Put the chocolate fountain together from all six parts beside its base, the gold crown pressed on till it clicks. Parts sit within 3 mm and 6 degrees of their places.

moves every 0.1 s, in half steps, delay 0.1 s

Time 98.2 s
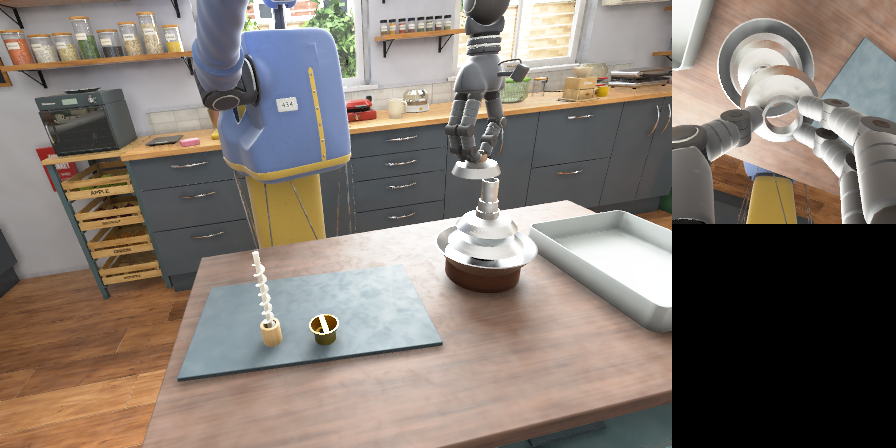C525 R571549431499600494417496444030t500469676i515522677m485521678e466438449

R519540501
R506526502
R501508503
R500502504
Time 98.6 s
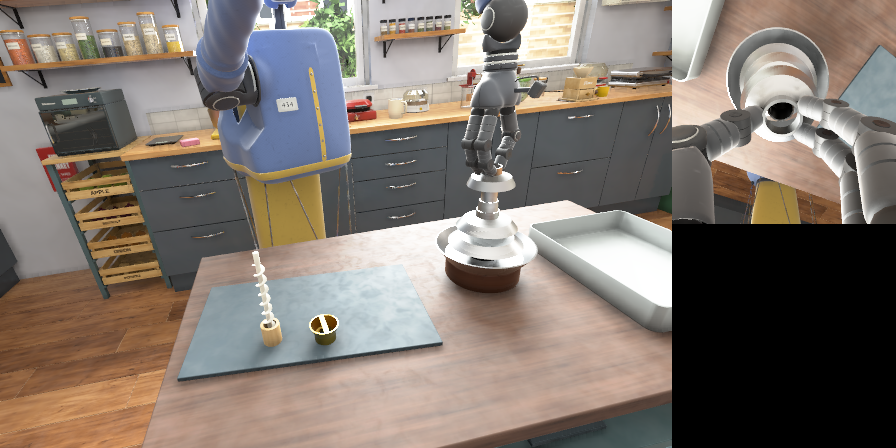C525 R575556431499600494417496444030t500469676i515522677m485521678e469442448

hold
hold
hold
R499500502498500504500
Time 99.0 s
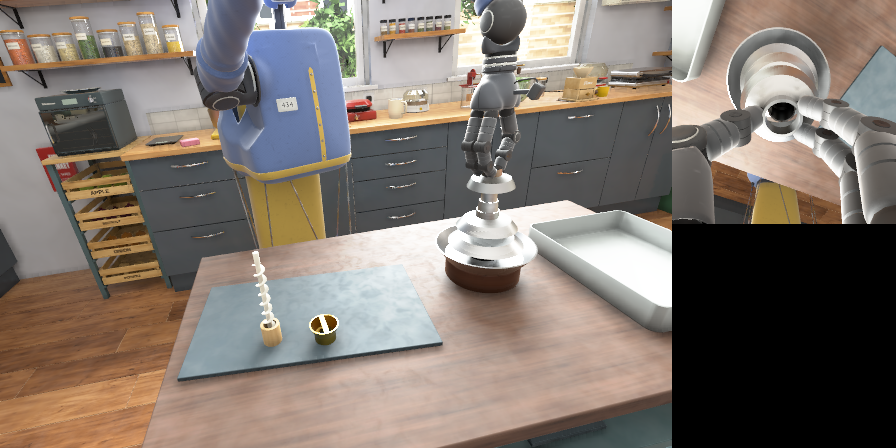C525 R575557431500600493417496444030t500469676i515522677m485521678e469442448

R501502503498500506500
R503504503i500488496
R503504503501500503500
R499504502
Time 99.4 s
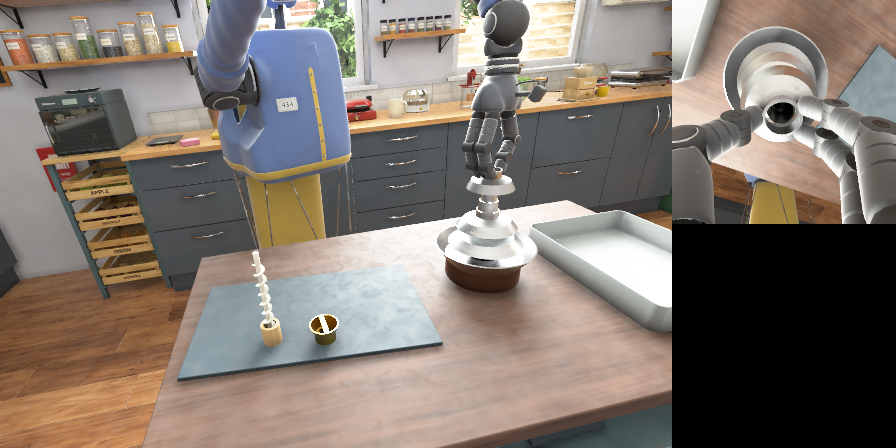C525 R575558431497600493418493444030t500469676i515522677m485521678e471442449

R501504503
R500506504
R500508504
R501508503
